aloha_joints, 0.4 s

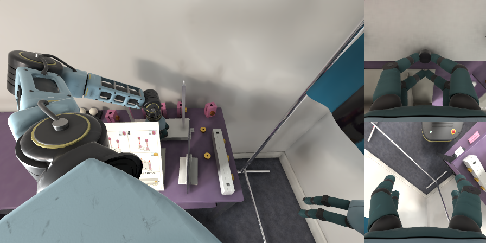R joints 60 55 -59 129 -100 105 158, 368 -182 986, 0 0 -100, 0 100 0, 112, tips 19 -66 131, 19 66 131, -19 66 131, -19 -66 131. L joints 75 90 -113 114 -107 55 -16, 321 415 793, 0 0 -100, 71 -70 0, 17, tips 19 16 130, 19 -17 131, -19 -5 127, -19 5 127. Torso joints 722. Base. Head 44 52. Camera 107 53 1415, 44 43 -79, 69 -72 0
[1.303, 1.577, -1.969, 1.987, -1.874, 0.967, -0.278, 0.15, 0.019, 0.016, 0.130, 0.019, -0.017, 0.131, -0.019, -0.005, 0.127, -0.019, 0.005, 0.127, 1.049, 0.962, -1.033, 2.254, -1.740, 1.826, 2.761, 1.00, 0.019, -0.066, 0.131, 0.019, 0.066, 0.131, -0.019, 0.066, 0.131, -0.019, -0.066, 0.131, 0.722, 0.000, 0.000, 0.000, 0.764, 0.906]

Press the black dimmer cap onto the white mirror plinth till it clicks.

[1.298, 1.569, -1.973, 1.980, -1.877, 0.957, -0.275, 0.02, 0.019, -0.003, 0.121, 0.019, 0.015, 0.114, -0.019, 0.013, 0.116, -0.019, -0.012, 0.116, 1.049, 0.962, -1.033, 2.253, -1.740, 1.826, 2.761, 1.00, 0.019, -0.066, 0.131, 0.019, 0.066, 0.131, -0.019, 0.066, 0.131, -0.019, -0.066, 0.131, 0.722, 0.000, 0.000, 0.000, 0.762, 0.906]
